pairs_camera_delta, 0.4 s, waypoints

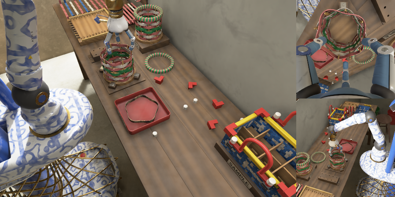R -129 -244 947, 0 64 77, 71 -54 46, 94, tips 0 -61 147, 46 27 147, -45 26 147. Base. Camera 757, -1 -63 -77

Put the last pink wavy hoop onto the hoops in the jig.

position x=+7 y=-3 z=+3 rotation rx=+0.8 ry=+8.5 rz=+9.4 grip=-21 thumb thumb_x=+0 thumb_y=+14 thumb_z=+0 index index_x=-17 index_y=-9 index_z=-2 middle middle_x=+16 middle_y=-9 middle_z=-2 | base forward=+0 left=+0 turn_left=+0.0
